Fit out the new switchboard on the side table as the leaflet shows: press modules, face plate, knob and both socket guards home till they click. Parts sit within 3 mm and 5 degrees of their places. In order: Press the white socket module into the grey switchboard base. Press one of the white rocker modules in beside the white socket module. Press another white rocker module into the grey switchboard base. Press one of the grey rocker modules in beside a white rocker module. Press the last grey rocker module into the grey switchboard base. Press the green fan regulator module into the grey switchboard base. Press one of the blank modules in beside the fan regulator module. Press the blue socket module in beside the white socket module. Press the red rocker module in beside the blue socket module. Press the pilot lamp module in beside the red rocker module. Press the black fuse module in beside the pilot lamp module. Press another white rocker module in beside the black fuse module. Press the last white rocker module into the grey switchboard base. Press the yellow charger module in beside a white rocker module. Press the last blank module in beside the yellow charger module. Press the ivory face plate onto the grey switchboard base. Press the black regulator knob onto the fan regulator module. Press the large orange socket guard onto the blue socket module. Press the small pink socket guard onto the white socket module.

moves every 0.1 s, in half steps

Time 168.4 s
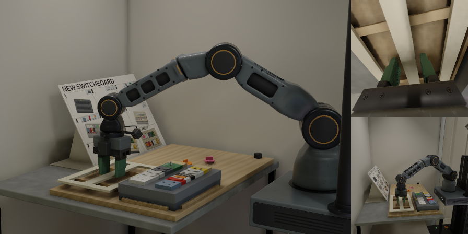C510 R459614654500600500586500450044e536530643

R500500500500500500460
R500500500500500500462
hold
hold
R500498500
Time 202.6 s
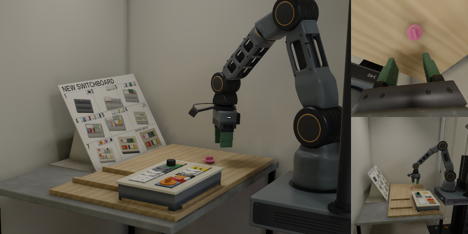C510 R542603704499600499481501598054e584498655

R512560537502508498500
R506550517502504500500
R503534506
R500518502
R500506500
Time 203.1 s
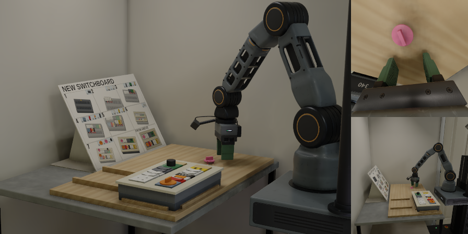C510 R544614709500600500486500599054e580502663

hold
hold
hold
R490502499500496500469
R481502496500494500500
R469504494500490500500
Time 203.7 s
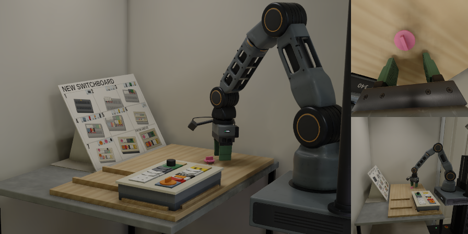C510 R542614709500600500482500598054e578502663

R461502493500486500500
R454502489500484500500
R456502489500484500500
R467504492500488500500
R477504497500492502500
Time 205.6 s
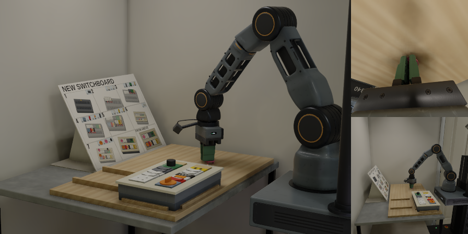C510 R530616706500600500468500595005e572505664

R500466500
R500440500
R497428490500498500500
R489424475500494500500
R476436452500490500500
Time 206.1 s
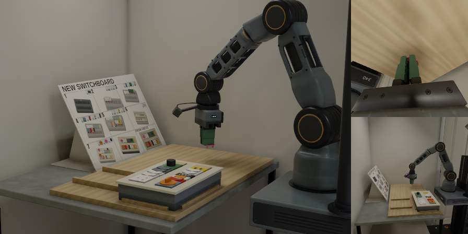C510 R529600704500600501466499594005e579499656

R464458430498484500500
R453478411498478500500
R445492396498476500500
R442500386500476500500
R440502384500476500500
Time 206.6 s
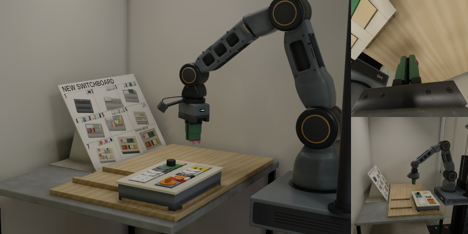C510 R516594679500600501448500586005e579497646

R440502384498474500500
R440502386498474500500
R440502384498476502500
R440500384498476502500
R440500384498474500500
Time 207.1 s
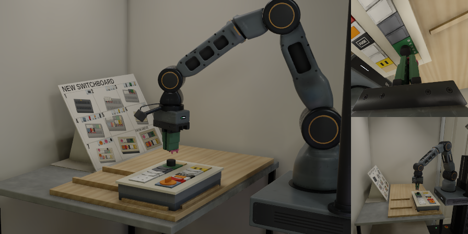C510 R499594648500600501430499571005e571499638

R440502384498474500500
R443502390498476500500
R446502398498476500500
R456504415498480500500
R466510436500486500500
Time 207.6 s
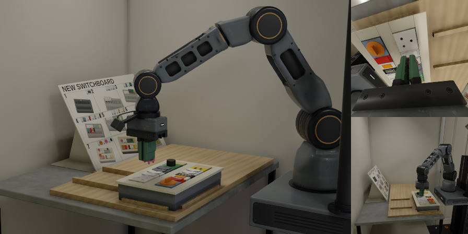C510 R484594619500600500416500554005e559506629

R479510462500490502500
R490510483
R497506494
hold
hold
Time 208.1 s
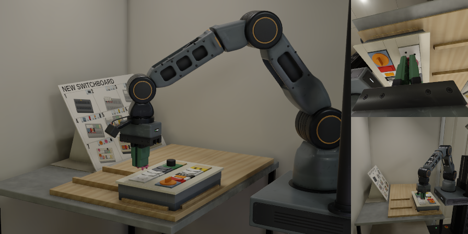C510 R481596614500600500413499550005e556508627

hold
R500502502
R498506502
R498510502
R500510500
R502510500
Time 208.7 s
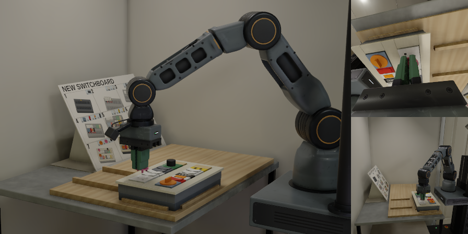C510 R481598614500600500413500550005e556508627

R500510500
R500512500
R500512500
R500510500
R500510500
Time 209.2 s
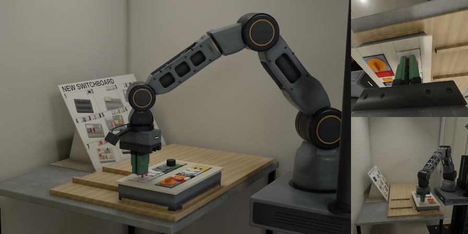C510 R481601614500600500413499550005e554509626

R500512500
R500512500
R500512500
R500508500498502500500
hold
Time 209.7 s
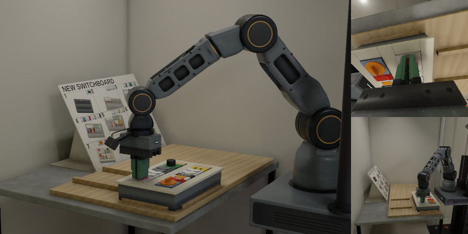C510 R481604614500600500414500551005e553510626

R500500500500500500500
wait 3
R500502500
R500504500
R500506500
R500510500
R500514500
R500518500
R500522500
R500526500
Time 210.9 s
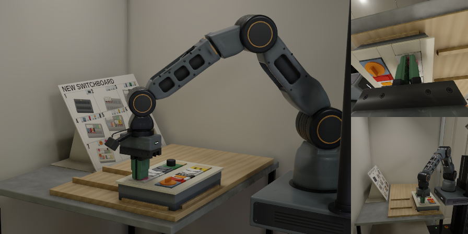C510 R481604614500600500414499550005e553510626

R500530500
hold
hold
R500522500
R500510500
R500504500
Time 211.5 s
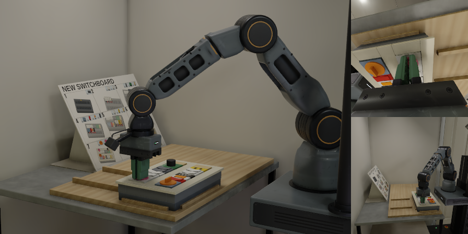C510 R481604614500600500414500550005e553510626

R500502500
R500500500
hold
hold
hold
R500498500
hold
hold
hold
R500498500500500500535
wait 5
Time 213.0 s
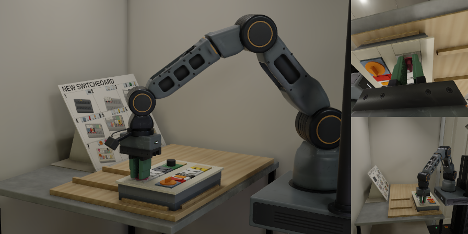C510 R481604614500600500414500550016e553510626

hold
hold
hold
hold
R500494500
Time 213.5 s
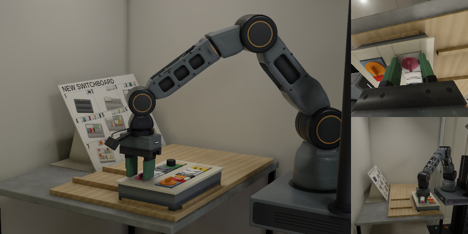C510 R481604614500600500414500550040e553510626

R500484500
R502464504
R505444507500502500500
R514430520500506500500
R529432537500512500500
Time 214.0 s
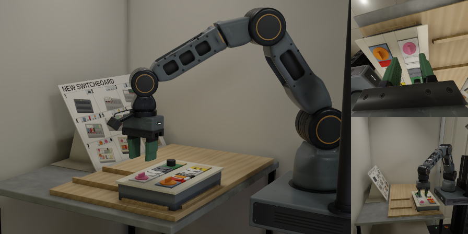C510 R483590617499600500415499553040e559506628

R545446559500520498500
R560466582500526498500
R569484593500530500500
R574496600500530500500
R576500602502530500500
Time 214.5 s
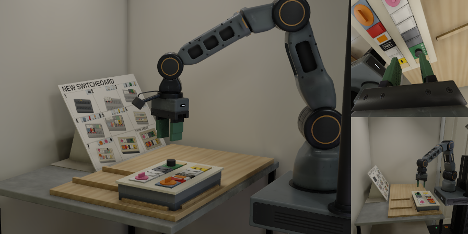C510 R502583641499600499432500573040e577497636

R574502602502530498500
R574502602500530498500
R577502604500530500500
R572500594502530500500
R560500580502526498500
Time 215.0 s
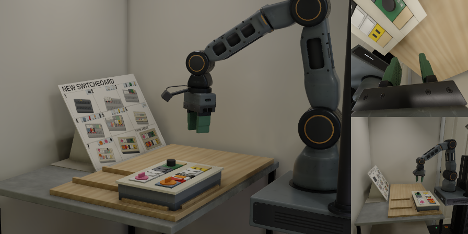C510 R520583665499600499453500588040e591494639

R543502561502520498500
R529502541502514498500
R515500522
R505500509
hold
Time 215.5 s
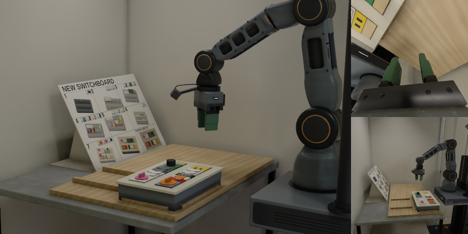C510 R528583675500600500463500593040e594493639

hold
hold
hold
hold
hold
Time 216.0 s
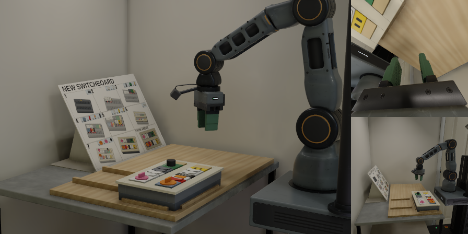C510 R528584675500600500463500593040e593493639

hold
hold
hold
hold
hold
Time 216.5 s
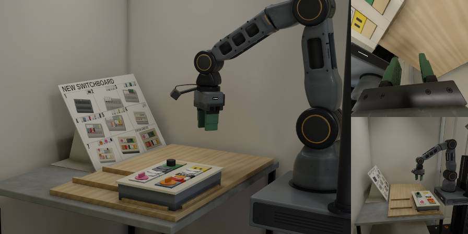C510 R528584675500600500463500593040e593493639

done
